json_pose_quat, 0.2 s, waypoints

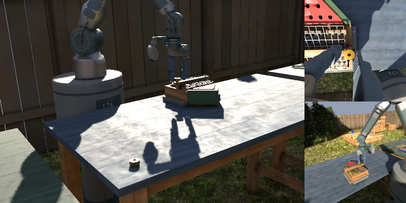R 408 178 876, -2 -5 -100, -50 -87 6, 37. Base. Camera 1367 -916 1191, -68 68 -28, 71 70 -5
{"arm": {"position": [0.408, 0.178, 0.876], "rotation": [0.029, 0.966, -0.258, -0.001], "gripper": 0.037}, "base": [0.000, 0.000, 0.000]}

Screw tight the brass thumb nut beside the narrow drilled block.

{"arm": {"position": [0.417, 0.176, 0.875], "rotation": [0.033, 0.999, -0.008, 0.004]}}
